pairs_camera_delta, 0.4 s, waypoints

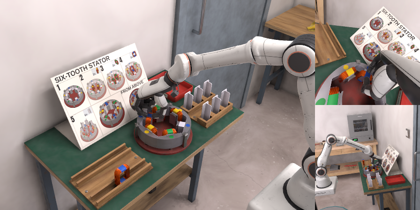R -31 51 1400, -1 80 60, -96 -17 22, 4, tips 25 48 154, 26 85 156, 9 62 103, -14 57 91, -30 56 83. Base. Camera 961, 4 -79 -61

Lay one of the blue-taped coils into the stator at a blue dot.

position x=-5 y=-2 z=+0 rotation rx=+1.8 ry=-3.6 rz=+4.8 grip=-4 thumb thumb_x=+2 thumb_y=+13 thumb_z=-5 index index_x=+3 index_y=-13 index_z=-6 middle middle_x=+0 middle_y=+0 middle_z=-7 ring ring_x=+0 ring_y=+1 ring_z=-6 little little_x=+1 little_y=+1 little_z=-6 | base forward=+0 left=+0 turn_left=+0.0
